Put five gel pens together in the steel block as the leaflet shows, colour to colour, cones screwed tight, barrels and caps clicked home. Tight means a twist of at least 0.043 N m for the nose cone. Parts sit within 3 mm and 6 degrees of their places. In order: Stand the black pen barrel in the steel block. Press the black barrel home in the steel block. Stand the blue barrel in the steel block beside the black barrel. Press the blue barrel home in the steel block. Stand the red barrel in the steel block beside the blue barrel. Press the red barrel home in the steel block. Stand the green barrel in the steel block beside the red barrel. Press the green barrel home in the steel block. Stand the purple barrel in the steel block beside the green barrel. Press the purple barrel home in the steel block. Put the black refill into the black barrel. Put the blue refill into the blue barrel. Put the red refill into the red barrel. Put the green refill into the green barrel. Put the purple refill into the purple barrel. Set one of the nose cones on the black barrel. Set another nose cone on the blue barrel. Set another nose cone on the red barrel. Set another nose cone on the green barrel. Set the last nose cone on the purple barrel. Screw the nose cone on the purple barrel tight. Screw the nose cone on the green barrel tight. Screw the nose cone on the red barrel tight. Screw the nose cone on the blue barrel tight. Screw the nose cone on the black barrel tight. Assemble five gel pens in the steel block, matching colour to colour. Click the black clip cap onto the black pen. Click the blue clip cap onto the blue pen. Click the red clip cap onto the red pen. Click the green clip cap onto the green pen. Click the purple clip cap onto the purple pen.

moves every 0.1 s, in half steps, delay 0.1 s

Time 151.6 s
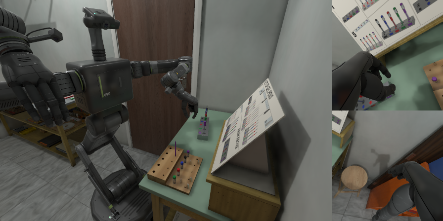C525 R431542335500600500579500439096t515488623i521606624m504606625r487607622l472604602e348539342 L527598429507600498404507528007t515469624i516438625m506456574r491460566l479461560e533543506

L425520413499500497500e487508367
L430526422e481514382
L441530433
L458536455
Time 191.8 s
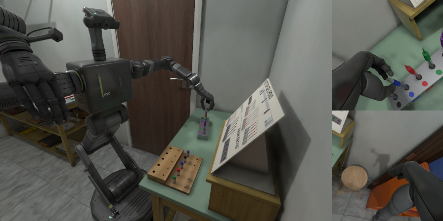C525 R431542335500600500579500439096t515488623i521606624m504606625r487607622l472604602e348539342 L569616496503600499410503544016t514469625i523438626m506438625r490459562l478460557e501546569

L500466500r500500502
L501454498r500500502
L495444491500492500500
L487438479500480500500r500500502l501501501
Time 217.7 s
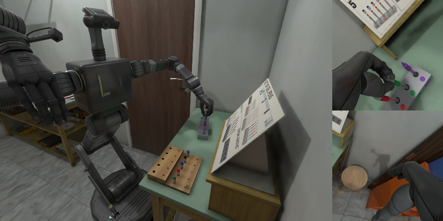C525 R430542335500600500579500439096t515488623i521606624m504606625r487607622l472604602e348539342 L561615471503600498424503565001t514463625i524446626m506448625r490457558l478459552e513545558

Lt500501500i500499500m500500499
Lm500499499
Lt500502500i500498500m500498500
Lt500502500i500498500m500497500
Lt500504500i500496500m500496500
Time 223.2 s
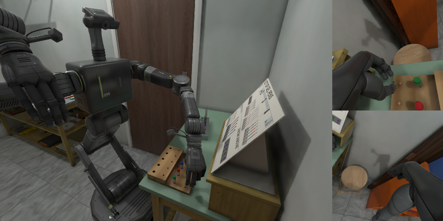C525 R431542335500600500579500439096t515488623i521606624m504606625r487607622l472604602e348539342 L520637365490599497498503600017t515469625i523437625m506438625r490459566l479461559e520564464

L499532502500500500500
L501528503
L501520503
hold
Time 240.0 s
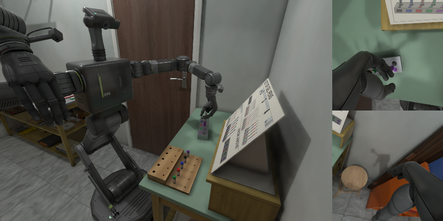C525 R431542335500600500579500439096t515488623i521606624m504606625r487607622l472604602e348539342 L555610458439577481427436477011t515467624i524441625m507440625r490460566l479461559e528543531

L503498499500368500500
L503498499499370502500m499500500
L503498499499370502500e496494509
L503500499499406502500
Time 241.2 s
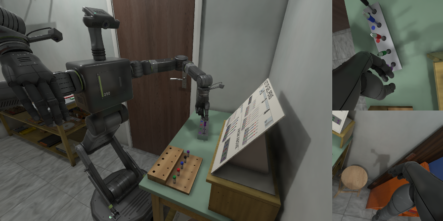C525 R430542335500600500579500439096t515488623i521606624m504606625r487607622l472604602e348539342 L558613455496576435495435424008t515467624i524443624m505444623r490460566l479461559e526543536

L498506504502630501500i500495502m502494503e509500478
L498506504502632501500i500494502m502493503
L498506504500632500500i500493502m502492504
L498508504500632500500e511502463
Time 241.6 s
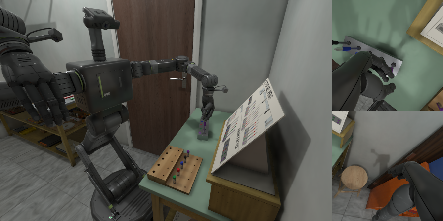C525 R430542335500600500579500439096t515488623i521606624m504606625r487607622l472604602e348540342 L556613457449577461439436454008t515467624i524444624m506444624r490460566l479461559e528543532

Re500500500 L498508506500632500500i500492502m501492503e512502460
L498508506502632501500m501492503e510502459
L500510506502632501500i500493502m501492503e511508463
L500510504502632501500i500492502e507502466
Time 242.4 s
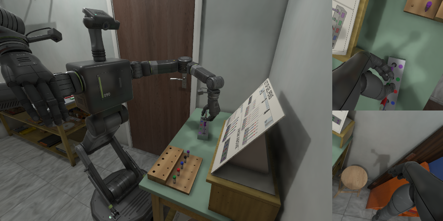C525 R430542335500600500579500439096t515488623i521606624m504606625r487607622l472604602e349540342 L557613461474577558467436570011t515467624i524441625m506441625r490460566l479461559e532544519

L502512505502632501500
L501512503502632501500i499492502
L503512503502632501500e498498516
L503512503502630501500
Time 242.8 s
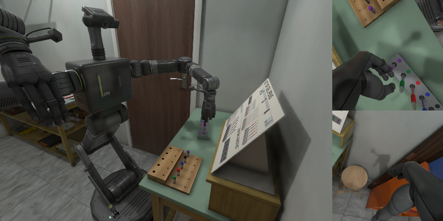C525 R430542335500600500579500439096t515488623i521606624m504606625r487607622l472604602e348539342 L559613461530577557534436569011t515467624i524440625m506440625r490460566l479461559e531544519

L503512503502630501500
L503512503504632502500
L503508503504626502500e492502531
L501494503502582501500e494492521
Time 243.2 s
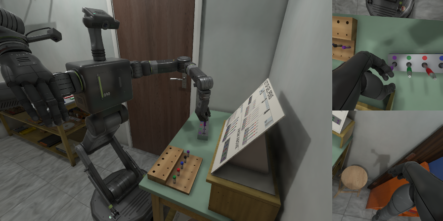C525 R430542335500600500579500439096t515488623i521606624m504606625r487607622l472604602e348540342 L561613459563576513574435517012t515467624i523440626m506439626r490460566l479461559e530544525

L501480503502528501500m502494502
L501482503500458500500
L501488503500406500500i500499500m501499500
L498494504500378500500i500502499m500502499
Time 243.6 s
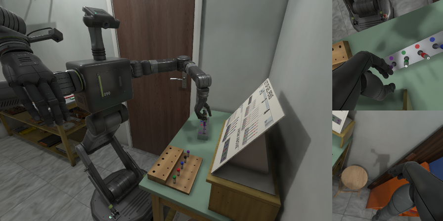C525 R431542335500600500579500439096t515488623i521606624m504606625r487607622l472604602e348539342 L561610458564577498577436498019t515467624i524432627m508433628r490460566l479461559e529542527

L497496503500372500500i500503499m500504499e508494464
L497498503500370500500i500504499m500504499
L499498502500370500500i500504499m499504498
L497500503500370500500m499503499e503502486
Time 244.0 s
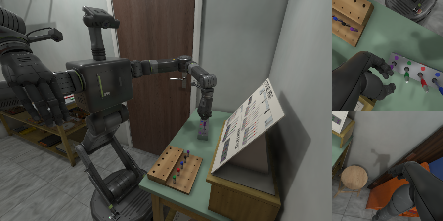C525 R431542335500600500579500439096t515488623i521606624m504606625r487607622l472604602e348539342 L560609461543577547552436557016t515467624i524436626m508436627r490460566l479461559e531542521

L497500503500368500500i500502499
L497498503500370500500
L497496501500370500500i500501500m500501500e498498510
Re495496502 L497500501500370500500
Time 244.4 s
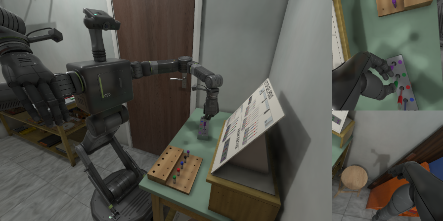C525 R431542335500600500579500439096t515488623i521606624m504606625r487607622l472604602e349540342 L557610462482577562480436574012t515467624i524439625m507439626r490460566l479461559e531543520

L497498501501372498500
L498498499501370498500
L496502498500370500500
L499498497500370500500e492502536
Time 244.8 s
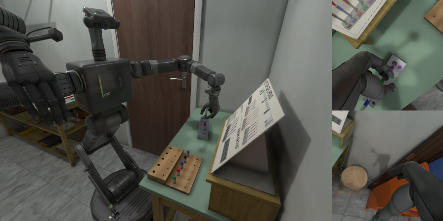C525 R431542335500600500579500439096t515488623i521606624m504606625r487607622l472604602e348539342 L555610460444577532433436538012t515467624i524440625m507440626r490460566l479461559e531542523

L498498499500370500500
L499498497500370500500e486492540
L501496498500370500500
L501498498500370500500
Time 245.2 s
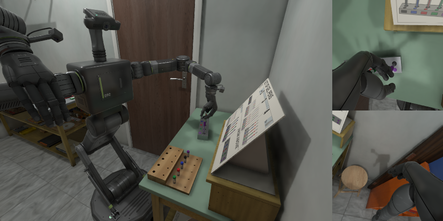C525 R431542335500600500579500439096t515488623i521606624m504606625r487607622l472604602e348540342 L555610458440577477429436472012t515467624i524440625m507440626r490460566l479461559e528542531

L500504500500370500500
L503498499500368500500e495494517
Re503508497 L503498499499376502500
L503498499499418502500
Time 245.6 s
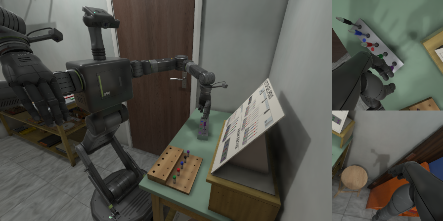C525 R431542335500600500579500439096t515488623i521606624m504606625r487607622l472604602e348539342 L557610456481577439476436427011t515467624i524440625m507440626r490460566l479461559e526542536

hold
hold
L500500500500500500500
hold
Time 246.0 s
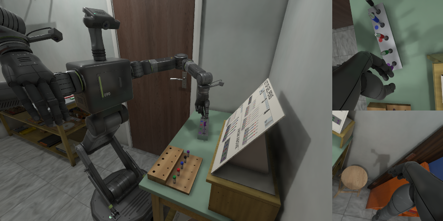C525 R431542335500600500579500439096t515488623i521606624m504606625r487607622l472604602e348539342 L558610455503576435504435424011t515467624i524440625m507440625r490460566l479461559e526540536

hold
L500516500
L499530502500508500500m499499500
L499528502500550500500
L499514502500596500500i500498501
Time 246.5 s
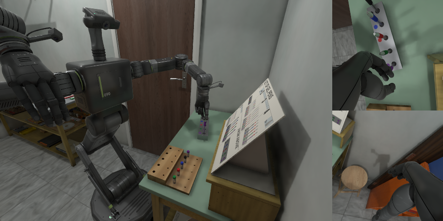C525 R430542335500600500579500439096t515488623i521606624m504606625r487607622l472604602e348539342 L558612455503576435503435424010t515467624i524442625m506442625r490460566l479461559e527541535

L498508504500622500500m501496501
L498506504500630500500i500495502m501495502
L498506504502632501500m501494502
L498506504502632501500i501494501m501493503e512504466
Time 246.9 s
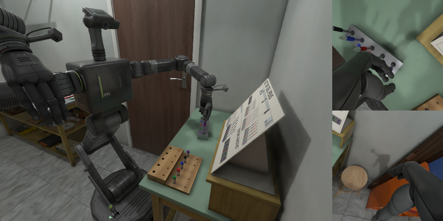C525 R430542335500600500579500439096t515488623i521606624m504606625r487607622l472604602e348539342 L556613456459576450451435441008t515467624i523444625m506444623r490460566l479461559e527543534

L498506504500632500500i501494501m501493503
L498506506500632500500i501493501m501492503e511500461
L500508506500632500500i500493502m502492503
L500508506500632500500i500493502
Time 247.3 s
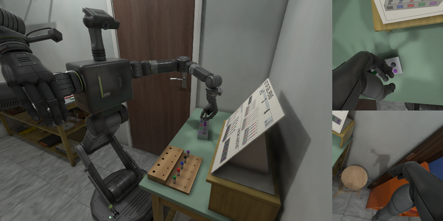C525 R430542335500600500579500439096t515488623i521606624m504606625r487607622l472604602e348540342 L555613458436577501423436501010t515467624i524442625m506442624r490460566l479461559e530544527

L500508504500632500500i500493502m502492503e507500466
L500508506502632501500i500493502
L502508505502632501500
L502510505502632501500i499493502
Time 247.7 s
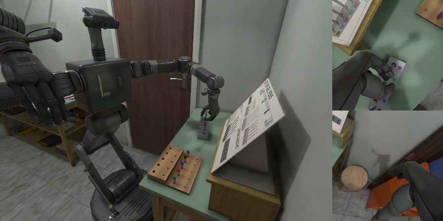C525 R430542335500600500579500439096t515488623i521606624m504606625r487607622l472604602e348539342 L556613461461577550453436561011t515467624i524441625m506440625r490460566l479461559e531543520

L502510505502632501500e501498492
L502510505502632501500
L503510503502630501500
L503510503502632501500i499493501
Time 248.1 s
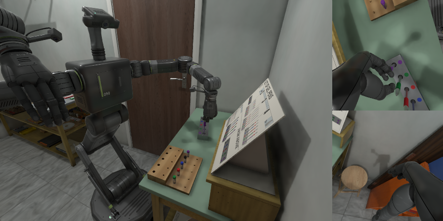C525 R430542335500600500579500439096t515488623i521606624m504606625r487607622l472604602e348539342 L559613461516577562518436575011t515467624i524440626m506440625r490460566l479461559e531543518

L503510503502634501500e496502524
L503510503502632501500e494498530
L503510503502630501500e493502534
L503506503502622501500i500491502e492498531
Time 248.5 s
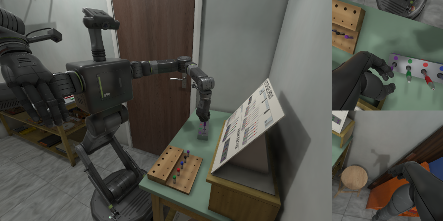C525 R430542335500600501579500439096t515488623i521606624m504606625r487607622l472604602e348540342 L561613459561576520572436525011t515467624i523441625m506440625r490460566l479461559e530543525

L503492503502582501500
L503478503502528501500
L503480503502458501500
L501488503500406500500i499500500m501500500
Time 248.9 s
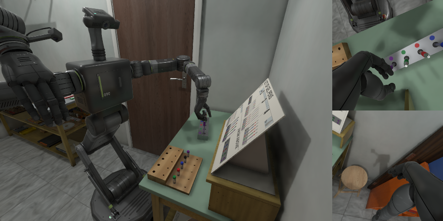C525 R431542335500600500579500439096t515488623i521606624m504606625r487607622l472604602e348539342 L561611458564577491576436490017t515467624i524434627m507435627r490460566l479461559e529542528

L497496501500378500500i500502500m500502500
L497498503500370500500i500503500m500504499e508494464
L497498503500370500500i500503500m499504499
L498496504500370500500i500503499m499504498
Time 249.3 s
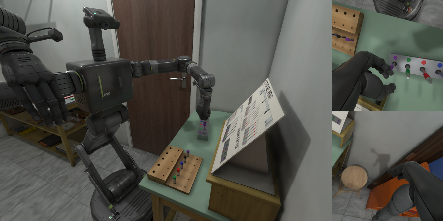C525 R431542335500600500579500439096t515488623i521606624m504606625r487607622l472604602e348539342 L561610460553577537563436544016t515467624i524436627m508435627r490460566l479461559e531542522

L497498503500370500500i500503499m499503499
L497500503500370500500i500503499e502496490
L497500501500370500500
L497498501500372500500
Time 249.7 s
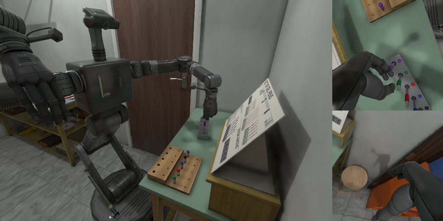C525 R431542335500600500579500439096t515488623i521606624m504606625r487607622l472604602e348539342 L558610462504577564505436576013t515467624i524439626m506439626r490460566l479461559e531542519

L496498500500372500500
L497498501501370498500e494496526
L498498499501368498500
L498498499500370500500
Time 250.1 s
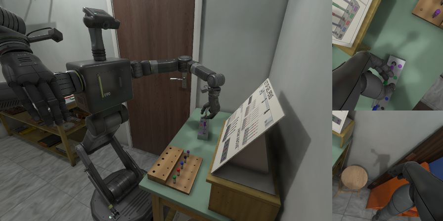C525 R431542335500600500579500439096t515488623i521606624m504606625r487607622l472604602e348539342 L556610461448577538438436545012t515467624i524440625m506440626r490460566l479461559e530541523

L498500499500372500500
L499498497500372500500e488494540
L499498497500370500500
L499498497500368500500
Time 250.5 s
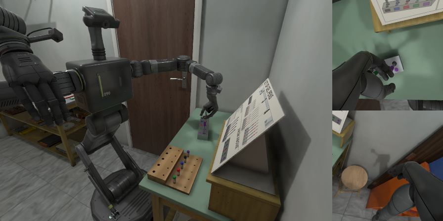C525 R431542335500600500579500439096t515488623i521606624m504606625r487607622l472604602e348539342 L555610458436577491424436489012t515467624i524440625m506440626r490460566l479461559e529542529

L501500498500370500500
L503500499499370502500e494494521
L503498499499370502500
L503498499500378500500
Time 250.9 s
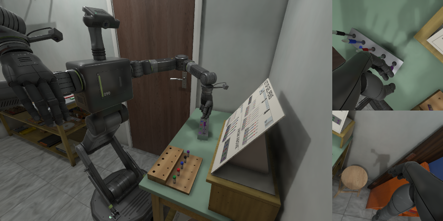C525 R431542335500600500579500439096t515488623i521606624m504606625r487607622l472604602e349540342 L556610456474576441469435430012t515467624i524440625m506440626r490460566l479461559e526541536

L503496499500418500500
hold
hold
hold
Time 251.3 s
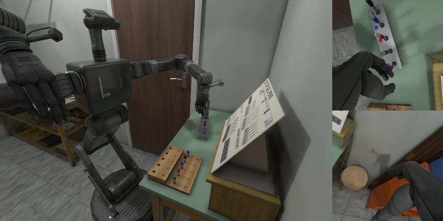C525 R431542335500600500579500439096t515488623i521606624m504606625r487607622l472604602e349540342 L558609455504576436504435424012t515467624i524440625m506440626r490460566l479461559e526541536

L500516500
L500532500500508500500
L499528502500550500500m500499500
L498514504500596500500m500498500e502502494
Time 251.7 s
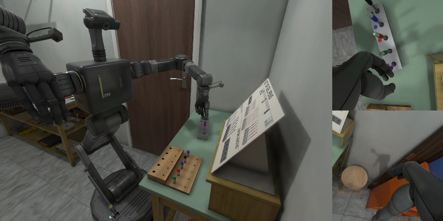C525 R431542335500600500579500439096t515488623i521606624m504606625r487607622l472604602e349540342 L558612455502576435503435424010t515467624i524441625m506441625r490460566l479461559e527542535

L498508504500624500500i500497501e505500489
L499506502500630500500i500496501m501494502e509502478
Re497498501 L498506504500630500500i500495501m501493503
L498506504502630501500m501492503
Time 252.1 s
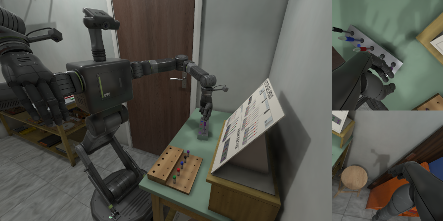C525 R430542335500600500579500439096t515488623i521606624m504606625r487607622l472604602e349540342 L556613456458576450450435442008t515467624i523443624m506445623r490460566l479461559e527542533

L498506504500632500500i501494502m501491504
L498508506500632500500
L500506506500632500500i500494502m502491504
L500508506500630500500m502491503e508502464
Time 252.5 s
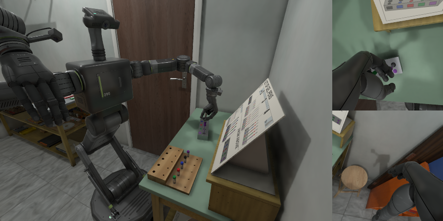C525 R430542335500600500579500439096t515488623i521606624m504606625r487607622l472604602e348539342 L555613459436577508424436511010t515467624i524441625m506442625r490460566l479461559e530543525

L500508504500632500500
L500508504502632501500i500494501m502491503
L500508504502632501500
L502508505502632501500e503502488
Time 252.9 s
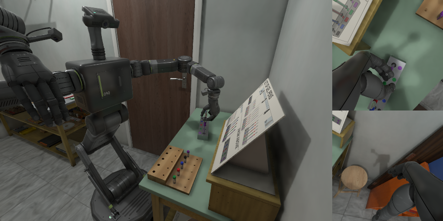C525 R430542335500600500579500439096t515488623i521606624m504606625r487607622l472604602e348539342 L556613461461577550453436561011t515467624i524441625m506441625r490460566l479461559e531543520

L502508505502632501500e502500496
L502508505502634501500m501491503e500496500
L502508505502634501500i499494502
L503510503502632501500
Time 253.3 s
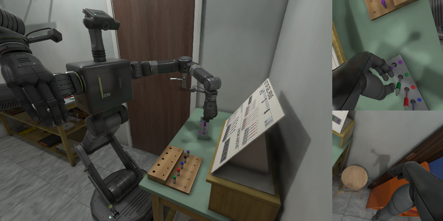C525 R430542335500600501579500439096t515488623i521606624m504606625r487607622l472604602e348540342 L559613461516577562518436575011t515467624i524440625m506441625r490460566l479461559e532543518

L503510503502630501500
L503510503502630501500m502493502e494502530
L501510503502632501500i499496501e493498534
L501504503502624501500e492496531
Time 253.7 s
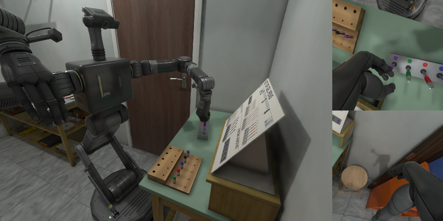C525 R430542335500600500579500439096t515488623i521606624m504606625r487607622l472604602e348540342 L561613459561576520572435525012t515467624i524439626m506439626r490460566l479461559e530543525

L501482503502582501500m502494502
L501464503502536501500m502495501
L502466501
Li500502499m500502499
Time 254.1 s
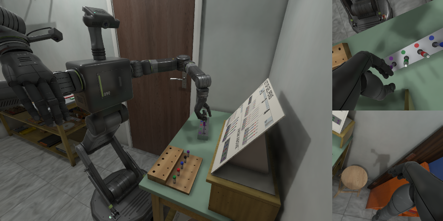C525 R431542335500600500579500439096t515488623i521606624m504606625r487607622l472604602e348539342 L561610458563577490576436489017t515467624i523436627m508434627r490460566l479461559e529541528

L500494500i501504499m499505499
Lm498506498
hold
L499498502500474500500
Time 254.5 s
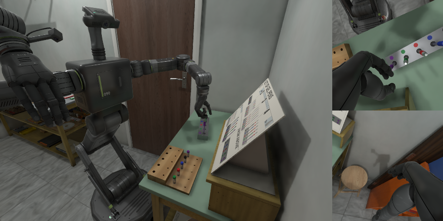C525 R431542335500600500579500439096t515488623i521606624m504606625r487607622l472604602e348539342 L561608458563577490576436488013t515467624i524439626m507439626r490460566l479461559e529541528

L500494504500430500500
L500492506500394500500
L501492509500382500500e507494473
L501492509500378500500e505494476
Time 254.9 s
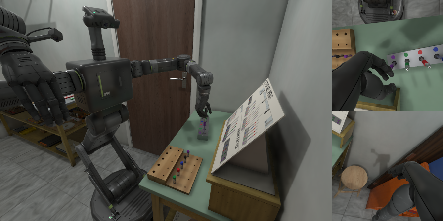C525 R431542335500600500579500439096t515488623i521606624m504606625r487607622l472604602e348539342 L561607460562577516574436519012t515467624i524439626m506440625r490460566l479461559e530541525

L502490512500378500500e504490480
L499490513500378500500
L500492515500380500500
L500494515500380500500
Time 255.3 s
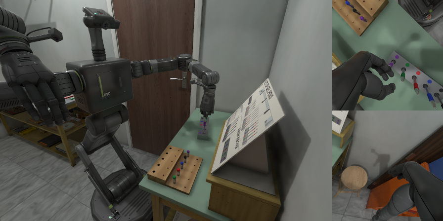C525 R431542335500600500579500439096t515488623i521606624m504606625r487607622l472604602e348539342 L560605463529577557536436568012t515467624i524440626m506440625r490460566l479461559e531539521

L500494517501378498500e497496514
L500496517501378498500e497498518
L502496516500378500500e495498524
L502496516500380500500e491498533
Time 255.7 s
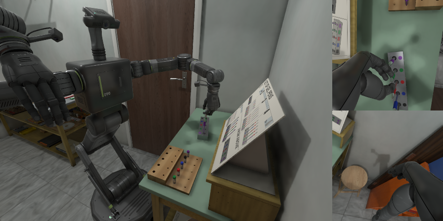C525 R431542335500600500579500439096t515488623i521606624m504606625r487607622l472604602e348539342 L558604466478576560473436572012t515467624i524440626m506440625r490460566l479461559e530539523

L501494513500380500500
L501500513500378500500
L501500513500378500500
L504500512500380500500e486498546
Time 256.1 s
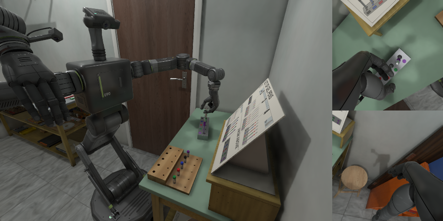C525 R431542335500600500579500439096t515488623i521606624m504606625r487607622l472604602e348539342 L557604468440576524429435528012t515467624i524440626m506440625r490460566l479461559e528540530

L504502512500378500500
L504502510500378500500
L503502510500378500500
L503502508500380500500e486502533
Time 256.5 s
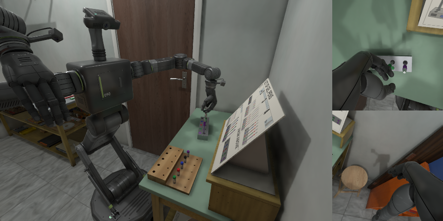C525 R431542335500600500579500439096t515488623i521606624m504606625r487607622l472604602e348540342 L558605468442576471431436466012t515467624i524440626m506440625r490460566l479461559e525540539

L504506506500378500500
L505506504499378502500
L503508503499378502500e496502509
L504504502499404502500e501498503
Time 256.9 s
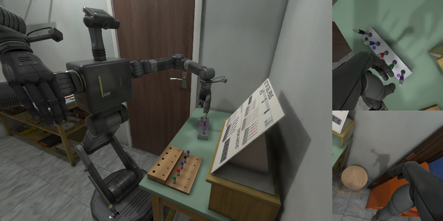C525 R431542335500600500579500439096t515488623i521606624m504606625r487607622l472604602e348539342 L561606468489576436486435425012t515467624i524440626m506440625r490460566l479461559e522541545

L502500501502448501500
hold
L500500500500498500500
L500500500
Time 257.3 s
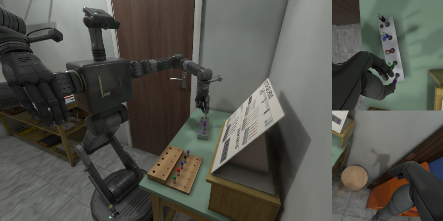C525 R431542335500600500579500439096t515488623i521606624m504606625r487607622l472604602e348539342 L562606468510577437512436424012t515467624i524440626m506440625r490460566l479461559e522541545

hold
hold
L500512500
L500526500
L502536501
